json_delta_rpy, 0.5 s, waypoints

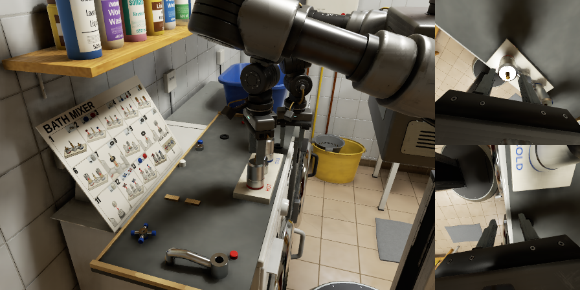R 341 -169 897, 0 0 -100, 99 13 0, 47. L 410 88 983, 0 0 -100, 49 -87 0, 50. Base. Camera 274 831 1407, 27 -84 -47, -95 -31 -1

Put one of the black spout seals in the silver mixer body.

{"right": {"position": {"x": -0.2, "y": 0.0, "z": -0.7}}, "left": {"position": {"x": 20.6, "y": 88.3, "z": 11.2}, "rotation": {"roll": 0.0, "pitch": -0.2, "yaw": -5.2}}}
